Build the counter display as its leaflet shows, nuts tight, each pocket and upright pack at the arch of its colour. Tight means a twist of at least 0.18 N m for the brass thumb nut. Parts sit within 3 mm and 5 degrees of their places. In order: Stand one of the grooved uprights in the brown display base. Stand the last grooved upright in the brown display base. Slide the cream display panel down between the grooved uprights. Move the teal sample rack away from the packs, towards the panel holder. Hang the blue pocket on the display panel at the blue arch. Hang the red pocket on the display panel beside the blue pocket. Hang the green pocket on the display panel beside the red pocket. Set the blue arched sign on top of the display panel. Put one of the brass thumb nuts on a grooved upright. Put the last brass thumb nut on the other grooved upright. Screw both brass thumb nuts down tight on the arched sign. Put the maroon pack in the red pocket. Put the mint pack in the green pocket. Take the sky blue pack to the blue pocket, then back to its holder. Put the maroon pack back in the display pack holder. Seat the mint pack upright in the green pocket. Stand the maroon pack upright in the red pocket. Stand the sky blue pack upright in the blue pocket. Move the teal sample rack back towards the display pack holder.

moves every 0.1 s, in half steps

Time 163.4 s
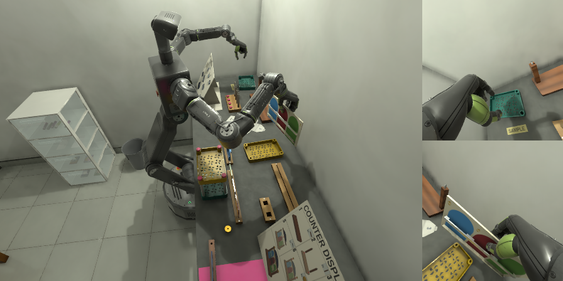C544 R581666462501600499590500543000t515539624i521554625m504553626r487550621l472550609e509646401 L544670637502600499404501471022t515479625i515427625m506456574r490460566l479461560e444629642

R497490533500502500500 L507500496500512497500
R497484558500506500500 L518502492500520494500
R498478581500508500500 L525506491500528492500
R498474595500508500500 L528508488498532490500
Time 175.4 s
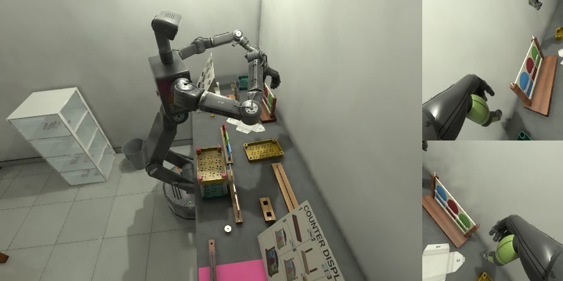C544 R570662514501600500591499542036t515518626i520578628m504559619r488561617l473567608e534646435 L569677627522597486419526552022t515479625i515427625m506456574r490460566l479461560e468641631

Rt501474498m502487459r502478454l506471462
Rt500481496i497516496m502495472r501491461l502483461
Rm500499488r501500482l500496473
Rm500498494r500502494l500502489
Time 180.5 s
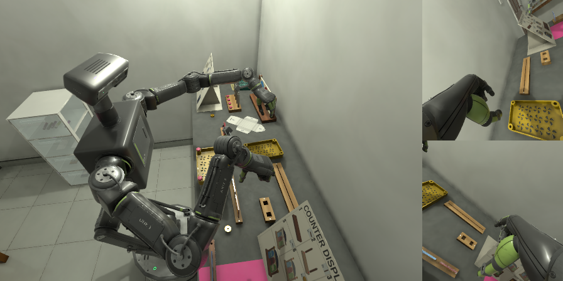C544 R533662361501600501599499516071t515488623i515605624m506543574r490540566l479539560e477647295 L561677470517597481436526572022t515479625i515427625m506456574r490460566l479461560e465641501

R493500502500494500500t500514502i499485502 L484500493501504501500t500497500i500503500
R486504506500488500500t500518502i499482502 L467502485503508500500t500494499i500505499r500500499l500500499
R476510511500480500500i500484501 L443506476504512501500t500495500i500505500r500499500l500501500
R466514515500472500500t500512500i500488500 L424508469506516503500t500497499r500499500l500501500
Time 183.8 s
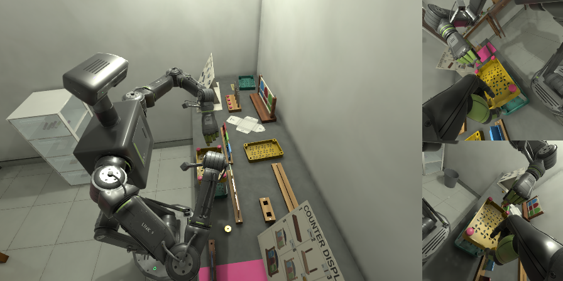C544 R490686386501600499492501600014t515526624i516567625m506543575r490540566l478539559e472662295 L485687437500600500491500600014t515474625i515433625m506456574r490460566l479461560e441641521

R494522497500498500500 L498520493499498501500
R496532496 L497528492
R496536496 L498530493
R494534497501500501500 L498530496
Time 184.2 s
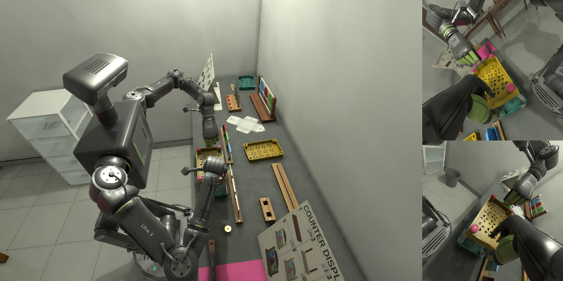C544 R489693385501600499491501600014t515526624i516567625m506543575r490540566l478539559e470665294 L485694435499600499490501600014t515474625i515433625m506456574r490460566l479461560e442643520

R496526499 L499524499
R499520499 L497520500
R499514499 L497514500
R499506499
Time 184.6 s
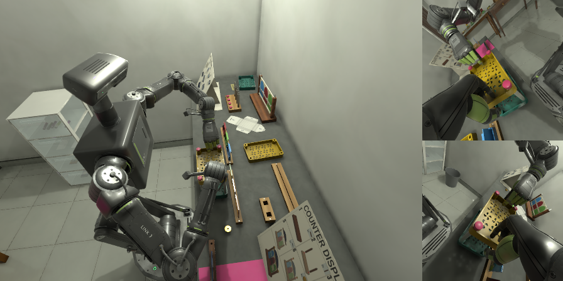C544 R489698385500600500491500600014t515526624i516567625m506543575r490540566l478539559e468667294 L484698435500600499490501600014t515474625i515433625m506456574r490460566l479461560e441645520

hold
hold
Rt500505500i500496500 L499498499t500493500i500504501
hold
Li501505500
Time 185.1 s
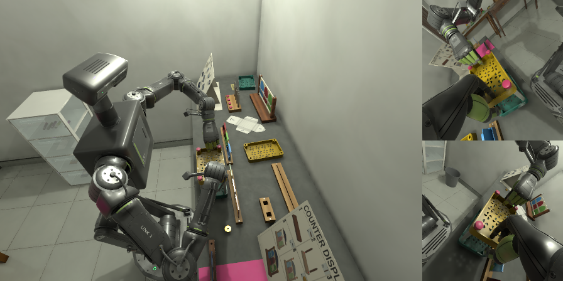C544 R489698385500600500491500600009t515529624i516564625m506543574r490540566l478539559e468667294 L485698435500600499490501599008t515469625i515435626m506456574r490460566l479461560e441645520

Rt500504500i500496500 Lt500494500i501507500
Rt500504500i500496500 Lt500495500i501507500
Rt500504500i500496500 Lt499495500
Rt499504500i500496500 Lt500494500i501507500
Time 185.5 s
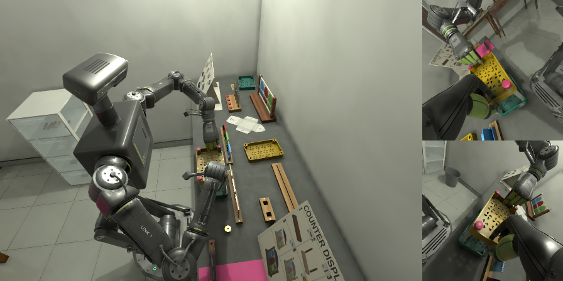C544 R489698385500600500491500600002t515534624i516559625m506543574r490540566l478539559e468667294 L485698435500600499490501599000t515463625i516443626m506456574r490460566l479461560e441645520

Rt499504500i500496500 Lt500494499i501507499
Rt500504500i501496500 Lt500498499i500504499
Rt500504500i500495500 Lt501494497i501508496m500500499r500500499l500500499
Rt500504500i500495500 Lt501487495i502513494m500500497r500500497l500500497
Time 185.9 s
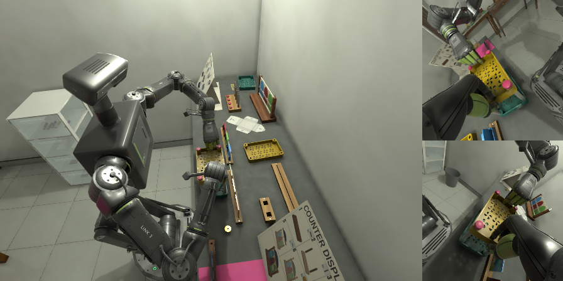C544 R489698385500600500491500600000t515538624i516556626m506543574r490540566l478539559e468667294 L485699435500600499490501599000t515460624i516445626m506456574r490460566l479461560e441645520

Rt500504500i500501500 Lt502483493i503517492
Rt501503499i501495498r500500499 Lm500500497r500500497
R499500499t501509497i502489496m500500498r500500498l501501499 Li503516494m500500497r500500497l501499497
Rt502514494i503482493m500500497r500500497l501501497 Li503515494m500500497
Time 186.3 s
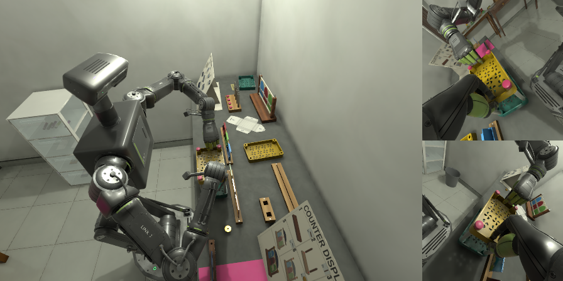C544 R489698385500600500491500600000t515541624i516555626m506543574r490540566l479539559e468667294 L485699435500600499490501599000t515459624i516446625m506456570r490460562l479461556e441645520

Rt501515494i503482493m500500497r500500497 Lt501485494m500500497r500500497
Rt501516494i503482493m500500497r500500497 Li502516493m500500497r500500497l500500498
R499496499m500500497r500500497l500500498 L499496499
R499492499m500500497r500500497l500500498 L499492499m500500497r500499497l500500498
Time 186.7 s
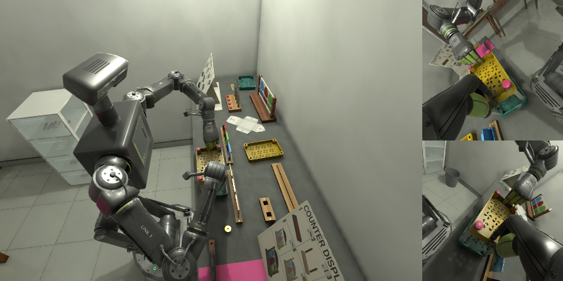C544 R489698385500600500491500600000t515541624i516554626m506543570r490540562l479540556e468667294 L485699435500600499490501599000t515459624i516446625m506456567r490460559l479460553e441645520

R499488499m500500497r500500497l500500498 L497486500
R497482500m500500497r500500497l500501498 L497480500m500500497l500499498
R496480499 L497480500
R496484499t502516493m500500497r500501498l500501498 L497484500m500499498r500499499
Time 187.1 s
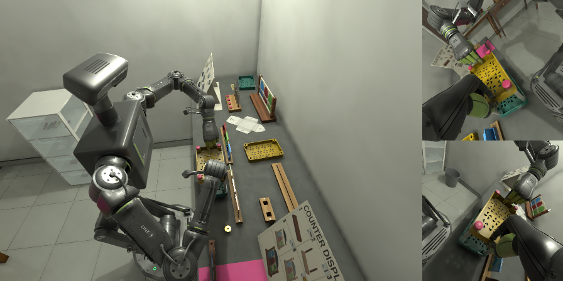C544 R489695385500600500491500600000t515541624i516553626m506544567r490540559l479541553e469666294 L485696435500600499490501599000t515459624i516446625m506456564r490459557l478459551e441644520

R499490499 L499490499
hold
Rm500501498r499501499l500501498 Lr499498499l500499500
hold
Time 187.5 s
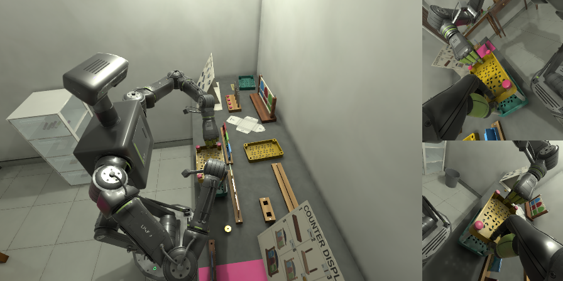C544 R489695385500600500491500600000t515541624i516553626m506544564r490541557l478541552e469666294 L485695435500600499490501599000t515459624i516446625m506455563r490458556l478459551e442644520

hold
R499488499499500499500m500501499r500501499 L494488500
R499478499 L494478500501500501500
R499468499 L497466500
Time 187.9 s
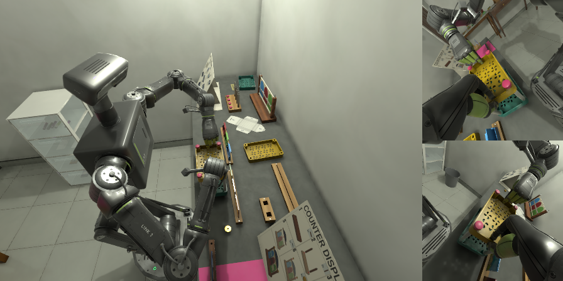C544 R489692385501600500491501600000t515541624i516553626m506545563r490542556l478542550e470665294 L484693435499600499490501599000t515459624i516446625m506455563r490457556l478458551e442643520

R497460497 L497458500
R497448497 L497448500
R499442499 L497442500
R499438499 L497438500e506470500
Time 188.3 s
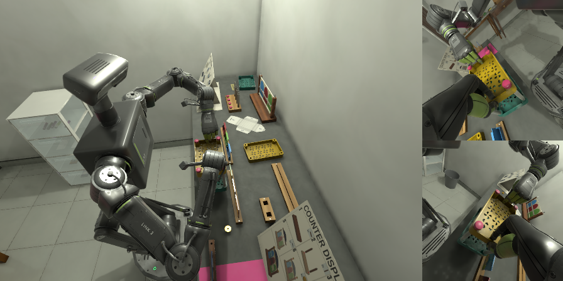C544 R489682385501600500491500600000t515541624i516554626m506545563r490542556l478542550e473661295 L484682435499600499490500599000t515458624i516446625m506455563r490457556l478458551e442640520

R501440499e519468509 L500442500e508472497
R510444498 L508444500
R521452498 L523450499
R538466498 L538464500
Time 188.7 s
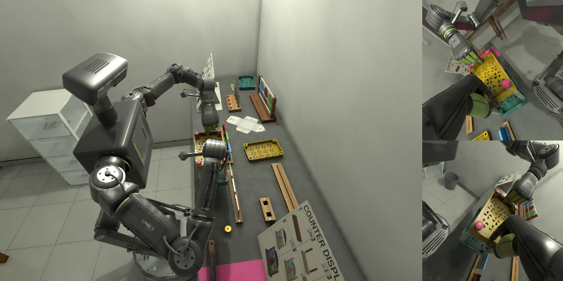C544 R492671385501600500492500600000t515541624i516554626m506545563r490542556l478542550e476655297 L487671435499600499490501599000t515458624i516446625m506455563r490457556l478458551e445635519

R554472499 L552474500
R565484498 L562482498501500499500
R571492498 L569488500
R574494498 L574494498
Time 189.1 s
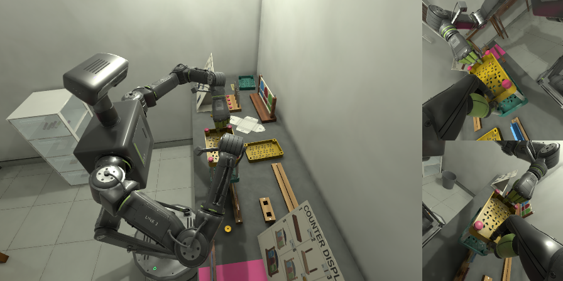C544 R506667385500600500491500600000t515541624i516554626m506545563r490542556l478542550e480652302 L500667435499600500490500599000t515458624i516446625m506455563r490457556l478458551e453634513

R575496500499500499500 L574496498e540496464
R575498500e512492522 L574496498e543492461
R572496500 L574494498e544498456
R572496500e511486524 L572498500e543498455
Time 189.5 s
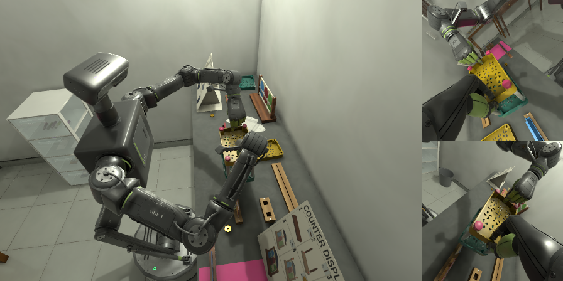C544 R523667385500600499491501600000t515541624i516553626m506545563r490542556l478542550e484649309 L517667435499600500490500599000t515459624i516446625m506455563r490457556l478458551e462634505

R572500500e522486546 L572500500e543498452
R569508500e520492552 L568506498e538502448
R565512501e517488549 L564512497e535502448
R555526500e515494545 L555528497500500500500e533510451
